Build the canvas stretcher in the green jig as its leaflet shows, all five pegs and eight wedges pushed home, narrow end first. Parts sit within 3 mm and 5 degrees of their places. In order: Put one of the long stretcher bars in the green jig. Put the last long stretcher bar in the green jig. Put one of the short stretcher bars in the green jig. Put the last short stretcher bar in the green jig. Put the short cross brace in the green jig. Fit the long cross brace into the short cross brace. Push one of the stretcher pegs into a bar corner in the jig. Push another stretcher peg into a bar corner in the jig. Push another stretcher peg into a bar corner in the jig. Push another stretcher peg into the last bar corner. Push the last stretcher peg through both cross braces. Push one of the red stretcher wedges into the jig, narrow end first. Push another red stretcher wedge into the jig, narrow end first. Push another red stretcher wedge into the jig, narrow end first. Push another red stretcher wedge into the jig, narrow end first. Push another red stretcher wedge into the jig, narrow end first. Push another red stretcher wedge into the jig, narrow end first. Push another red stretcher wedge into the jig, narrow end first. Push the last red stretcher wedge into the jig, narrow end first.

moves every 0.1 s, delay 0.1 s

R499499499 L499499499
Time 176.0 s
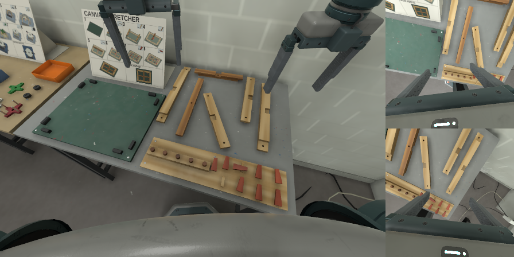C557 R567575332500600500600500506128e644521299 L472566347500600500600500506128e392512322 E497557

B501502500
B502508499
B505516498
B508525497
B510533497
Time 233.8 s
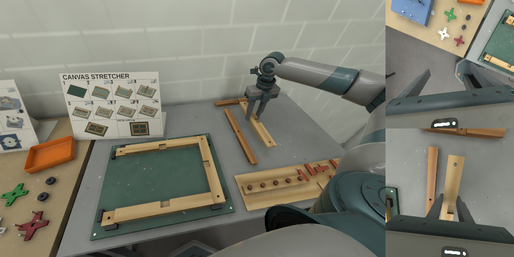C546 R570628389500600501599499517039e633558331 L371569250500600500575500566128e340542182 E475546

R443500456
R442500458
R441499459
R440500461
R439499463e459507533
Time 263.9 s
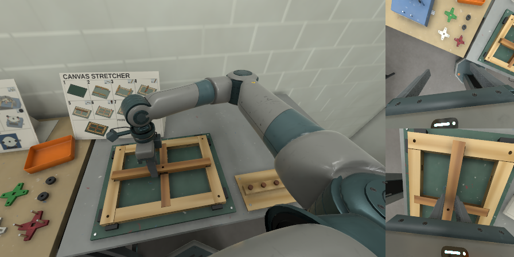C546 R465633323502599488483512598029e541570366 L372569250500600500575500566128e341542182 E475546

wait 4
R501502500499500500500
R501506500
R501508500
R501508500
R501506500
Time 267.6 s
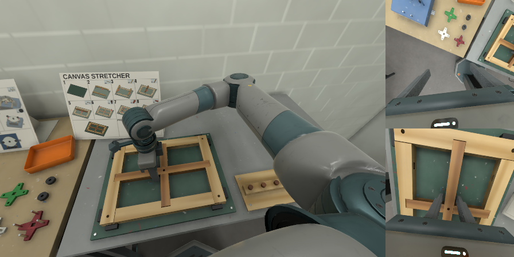C546 R465638324500600499482501598043e539572365 L372569250500600500575500566128e341542182 E475546

R516463506
R532474513
R545485519
R547495519500500500500
R539498516
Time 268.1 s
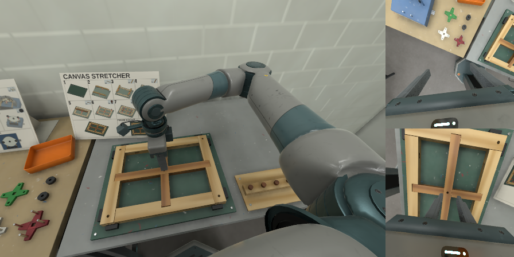C546 R476626329500600499482501598043e549564367 L372569250500600500575500566128e341541182 E475546

R524499509
hold
hold
hold
R502500500
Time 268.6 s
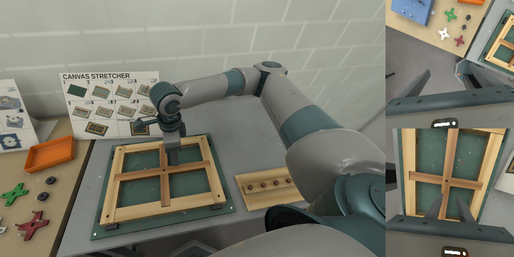C546 R483626332500600499482501598043e561563367 L371569250500600500575500566128e341542182 E475546

hold
hold
hold
B495505500
B486513500
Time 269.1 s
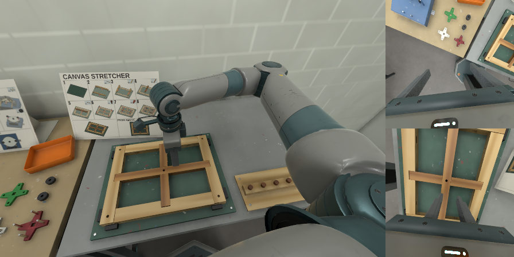C546 R483626332500600499482501598043e561563367 L371569250500600500575500566128e341542182 E475546

B476523500
B467531500
B460538500
B456542500
B455543500
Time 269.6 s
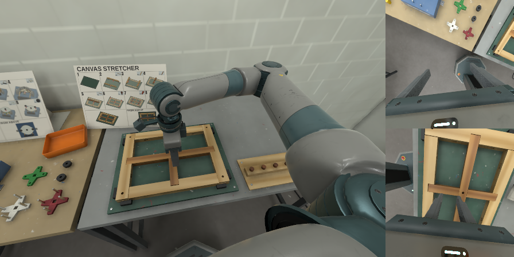C546 R483626332500600499482501598043e562563370 L372569250500600500575500566128e342542184 E475546

B457541500
B460538500
B465533500
B473526500
B483517501
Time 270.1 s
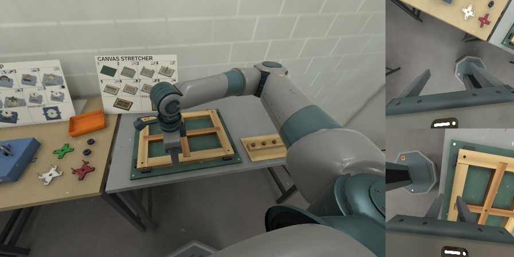C546 R483626333500600500482500598043e562564370 L372569251500600500575499566128e342542185 E475546

B492507501
hold
hold
hold
hold
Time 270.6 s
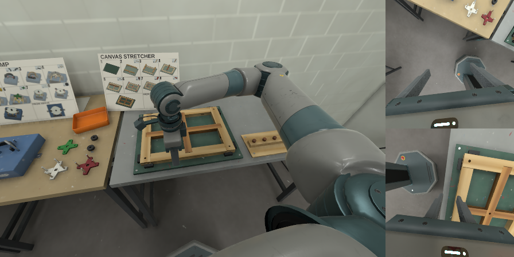C546 R483626332500600499483501598043e561563366 L372569251500600500575500566128e341541182 E475546

hold
hold
hold
hold
hold
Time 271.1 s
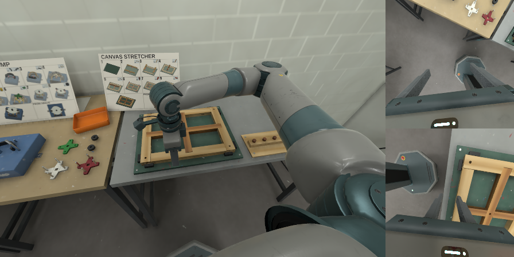C546 R483626332500600499482501598043e561563367 L372569250500600500575500566128e341542182 E475546

hold
hold
R515500504500507500500
R530500510500515500497
R547501515500523500500
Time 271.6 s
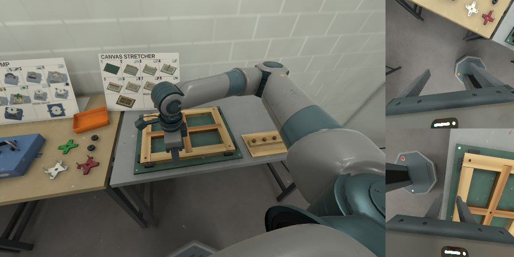C546 R486626333500600499486501599043e562563367 L372569250500600500575500566128e341542182 E475546

R556501518500528500500
R561502520500531500500
R563501520500532500500
R563501520500533499500
R563501521500533499497
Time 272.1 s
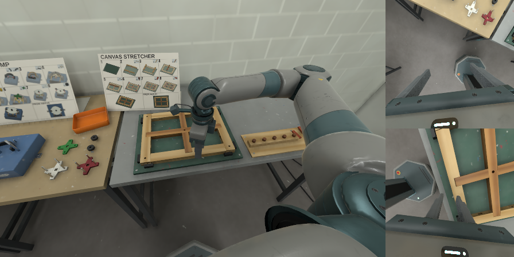C546 R509627341499600499529501596040e589564360 L371569250500600500575500566128e341542182 E475546

R563502521500532499500
R563502521501532499500
R563501520501532500500e558489458
R562501520501532500497
R562501520500532500500
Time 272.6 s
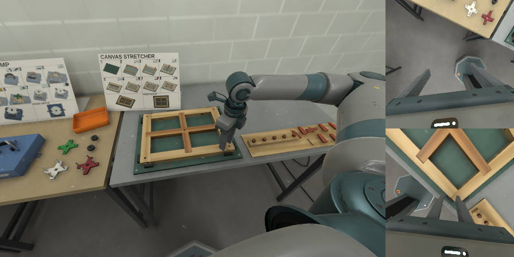C546 R536627350500600500571500570034e618561345 L371569250500600500575500566128e341542182 E475546

R562502521500533499500
R562502521500532499500
R560502520500531499500
R549504515501525500500
R536506511501518500500
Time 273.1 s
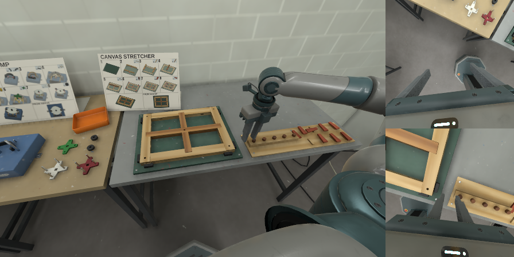C546 R562628360500600499595501530034e638557325 L371569250500600500575500566128e340542182 E475546

R520506506501510500500
R509503503500505499500
hold
hold
hold
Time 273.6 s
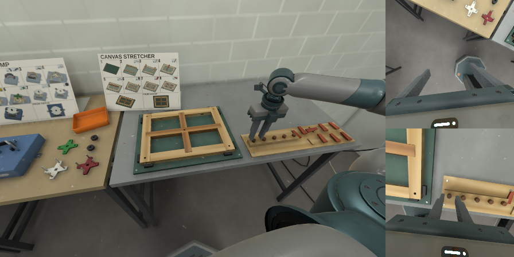C546 R569630362500600500598500517034e642556319 L371569251500600500575500566128e341541182 E475546

hold
hold
hold
R499499498
hold
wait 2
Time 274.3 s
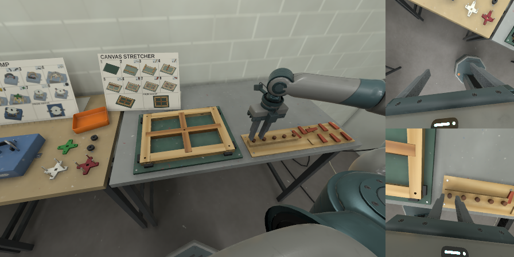C546 R569630362500600500598500517034e642556319 L371569250500600500575500566128e341542182 E475546

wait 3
R500505499
R500511499
R500514499
R500514500
R500509499
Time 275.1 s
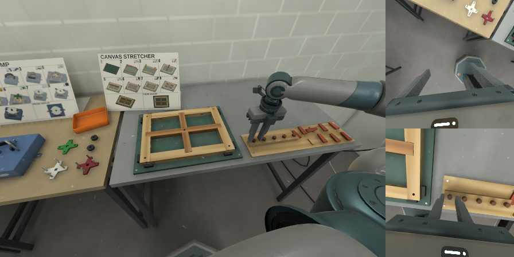C546 R569634362500600500598500517034e642557320 L371569250500600500575500566128e341541182 E475546

hold
hold
hold
R500499500500500501476
hold
hold
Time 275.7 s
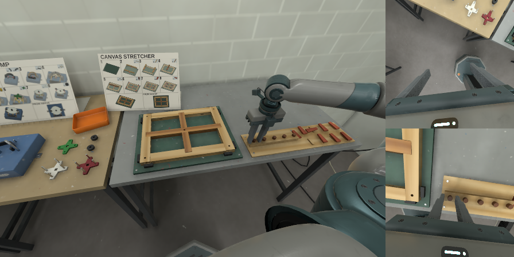C546 R569636362500600500598500517026e641557320 L371569250500600500575500566128e341542182 E475546

hold
hold
R500500499501500500495
hold
hold
hold
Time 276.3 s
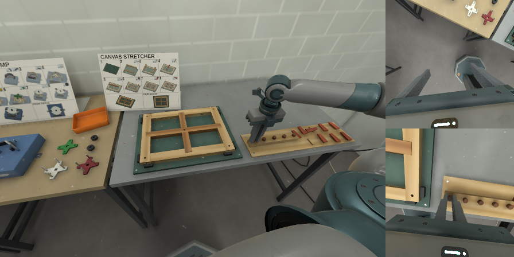C546 R568636362500600500598500517015e642557320 L371569251500600500575500566128e340541182 E475546

hold
R500484499
R499469499
R494459501
R484461504
R466474510e476500534
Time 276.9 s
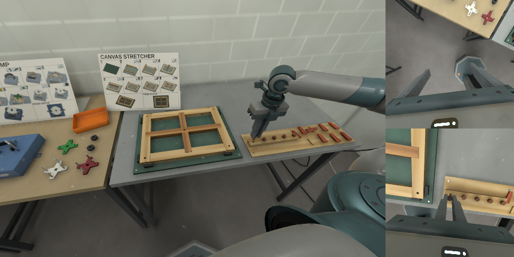C546 R567626362499600501598501517015e642556319 L371569251500600500575500566128e340541182 E475546

R450486516
R440495519
R436498520
R435499519
R435498519
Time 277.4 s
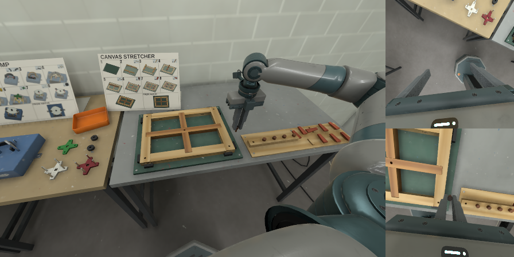C546 R545621369500600500598500517015e627558337 L371569250500600500575500566128e341542182 E475546

R435499519e442503542
R435499520
R435499520
R436499519
R436499519
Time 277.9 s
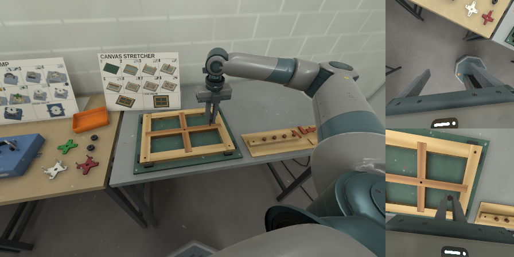C546 R517621378500600500598500517015e602559355 L371569250500600500575500566128e341541182 E475546

R436499519
R436499520
R436499520
R436499520
R436499520e433498508
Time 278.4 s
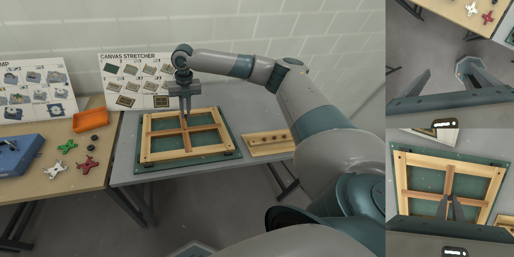C546 R489621387500600499598500517015e574560365 L371569250500600500575500566128e341541182 E475546

R436500520e432497504
R436500520e429494501
R436499520e429496496
R437499521e425496492
R438501520
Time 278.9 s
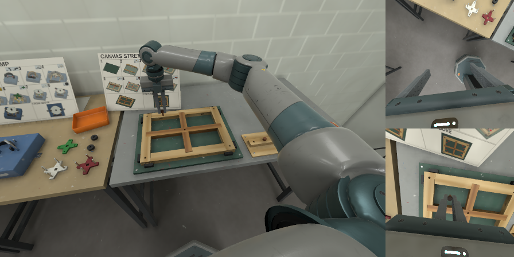C546 R460621396500600499598500517015e544558367 L371569250500600500575500566128e341541182 E475546

R443505519
R458513514
R475519509
R490517505
hold
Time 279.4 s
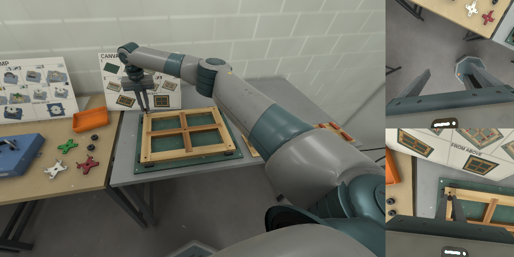C546 R441625402500600500598500517015e517559361 L372569250500600500575500566128e342541182 E475546

hold
R502500499
hold
hold
hold
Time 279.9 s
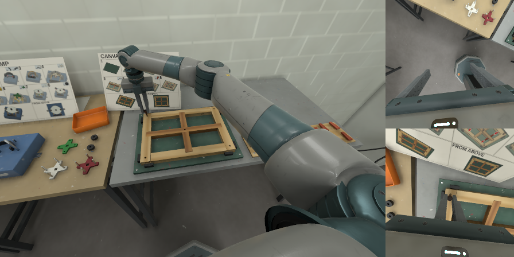C546 R440627402500600500598500517015e515560360 L372569250500600500575500566128e341541182 E475546

hold
hold
hold
hold
R502498500
hold
hold
R502499499
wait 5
R502500499
R502502499
R502504499
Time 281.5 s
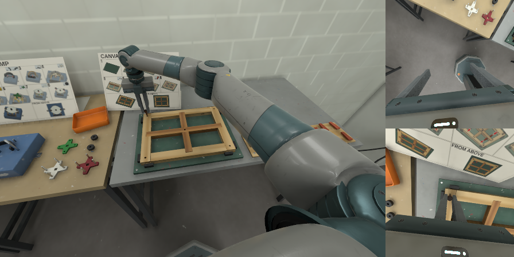C546 R440627402500600500598500517015e515560360 L372569250500600500575500566128e341541182 E475546

R502505499
R502506499
R502507500
R502506499
R502505499
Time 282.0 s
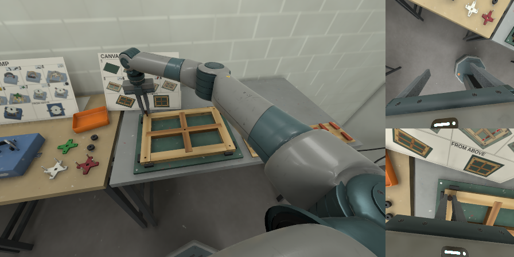C546 R441629403500600501598500517015e516561360 L372569250500600500575500566128e341541182 E475546

hold
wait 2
R501503499
R501508499
R501512499
R501510499
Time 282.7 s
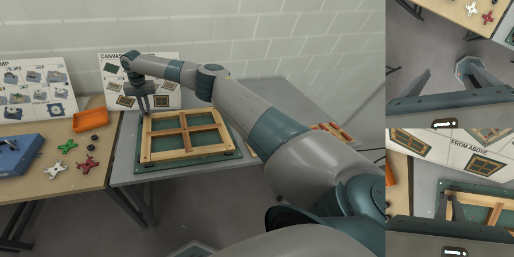C546 R441632403500600500598500517015e515563360 L372569250500600500575500566128e341541182 E475546

R501506500
hold
hold
hold
R502502499500500500518
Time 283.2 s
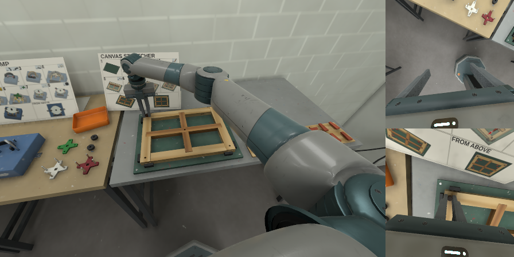C546 R440634403500600500598500517015e515564360 L372569250500600500575500566128e341541182 E475546

hold
hold
hold
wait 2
R502487500
R504475499
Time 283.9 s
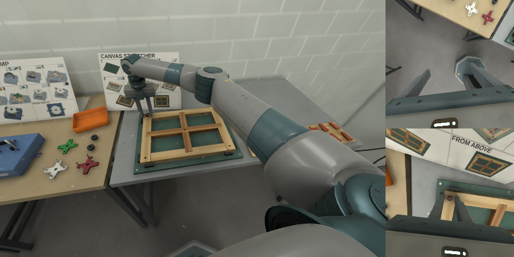C546 R440635402500600500598500518033e515565360 L372569250500600500575500566128e341541182 E475546

R517475496e519486508
R532485490
R551495486
R561499483
R568499482
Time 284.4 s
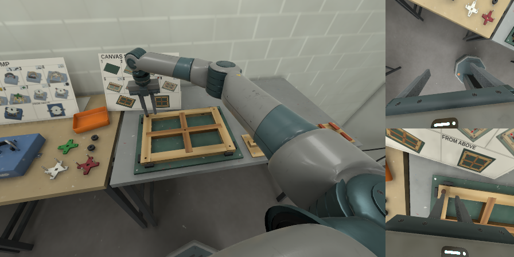C546 R449629400500600501598500518033e528562364 L372569250500600500575500566128e342541182 E475546

R569500480
R569499480e571501502
R569499479
R569499480
R569500480
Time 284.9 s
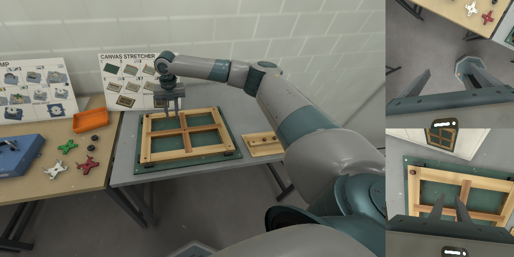C546 R478628392499600502598501518033e560563367 L372569250500600500575500566128e341542181 E475546

R569500481
R570500481
R570500481
R569499480e562496476
R569500480e562494472
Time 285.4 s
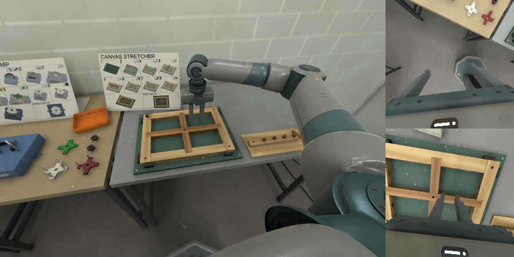C546 R507629384499600501598501518033e589564360 L371569250500600500575500566128e341542181 E475546

R568499480
R569500480
R568499481
R568499481
R568499481
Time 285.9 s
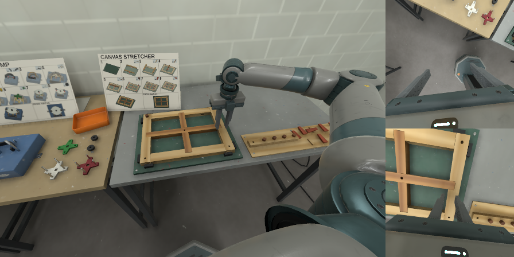C546 R536629376499600501598501518033e616561346 L371569250500600500575500566128e341542182 E475546

R568500480
R568499480
R567499481
R565500481
R554503484
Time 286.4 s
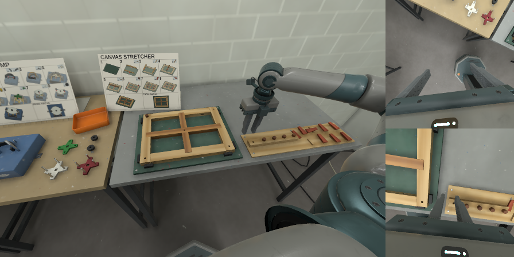C546 R565629368499600501598501518033e638557324 L371569250500600500575500566128e341542182 E475546

R540506488
R522505493
R510502497
hold
hold
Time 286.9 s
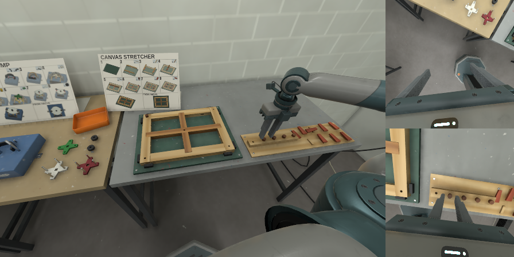C546 R581631364499600500598501518033e647554311 L371569251500600500575500566128e340542182 E475546

hold
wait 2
R499500499
hold
R499500499
hold
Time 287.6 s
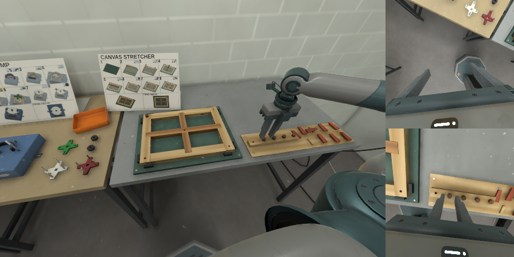C546 R581631364500600500598500517033e647554311 L371569251500600500575500566128e340542182 E475546

hold
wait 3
R500505499
R500510499
R500514499
R500513500
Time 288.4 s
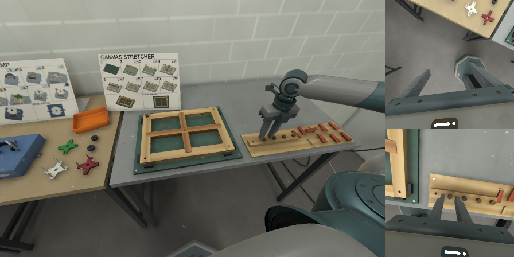C546 R581633364500600500598500517033e647554311 L371569251500600500575500566128e340542182 E475546

R501508500500500500500
hold
hold
R500500499
R500500499500500500478
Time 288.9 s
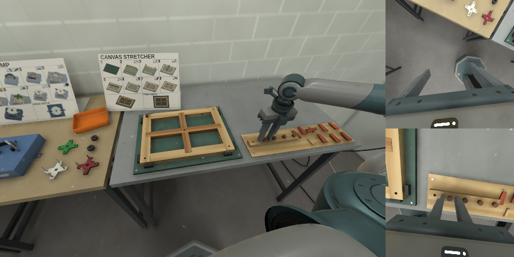C546 R581636364500600500598500518033e646554312 L371569251500600500575500566128e340542182 E475546

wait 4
R500499499500500500495
hold
hold
R500484499
R499469499
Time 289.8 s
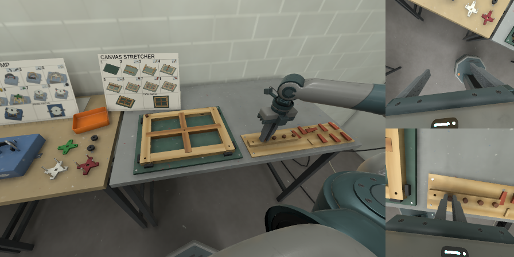C546 R581636364500600500598500518015e646554312 L371569251500600500575500566128e340542182 E475546

R494460498
R484462495
R466474492
R450486490
R439495488e470508546
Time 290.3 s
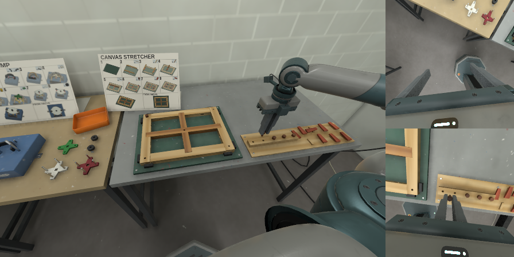C546 R573622363499600500598500517015e645554314 L371569251500600500575500566128e340542182 E475546

R435498487500500500500e465507549
R435499486
R435499486
R435499486
R434499486
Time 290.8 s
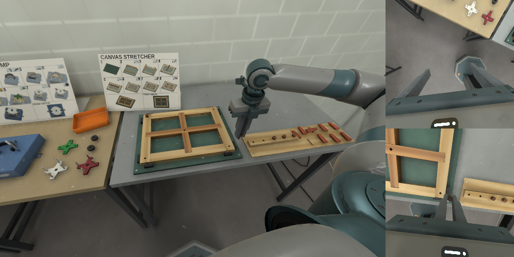C546 R546622357500600500598500517015e630557334 L371569250500600500575500566128e341542182 E475546

R434499486
R434499486e437504543
R435499486
R435499486
R435499486
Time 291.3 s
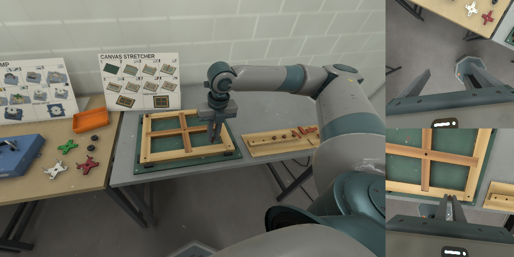C546 R517621352500600500598500517015e604560354 L371569250500600500575500566128e341542182 E475546

R435500486
R435500486
R435499486
R435499486
R436499487e430500508
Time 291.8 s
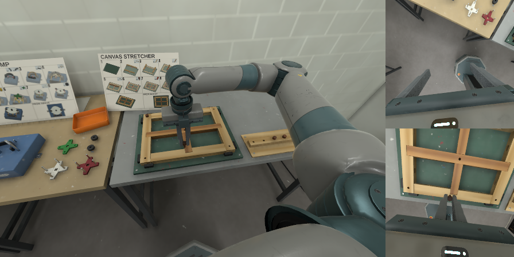C546 R489621346501600500598500517015e574562365 L371569250500600500575500566128e341542182 E475546

R436499487e431499504
R436499487e432500500
R437501487e436500497
R442505488
R457513491
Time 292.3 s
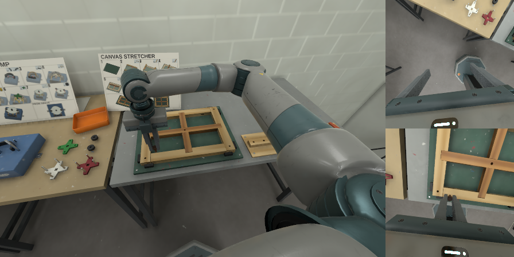C546 R461622341501600500598499517015e544562367 L372569250500600500575500566128e341542182 E475546

R474520494
R490517497
R498509499
hold
hold
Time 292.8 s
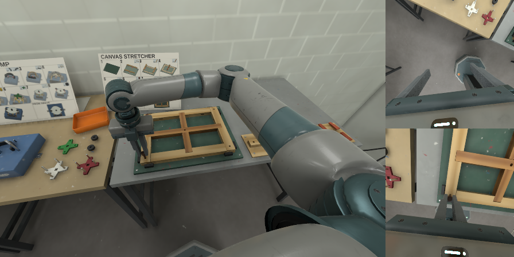C546 R451628339500600500598500517015e532566365 L372569250500600500575500566128e341541182 E475546

hold
hold
hold
R502499500
R503499500
hold
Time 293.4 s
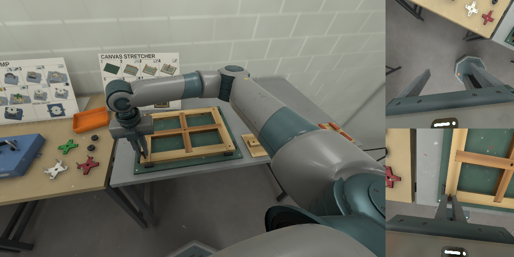C546 R451628339500600500598500517015e532566365 L372569250500600500575500566128e341541182 E475546

hold
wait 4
R501500500499500500500
R501502499
R501504499
R501506499
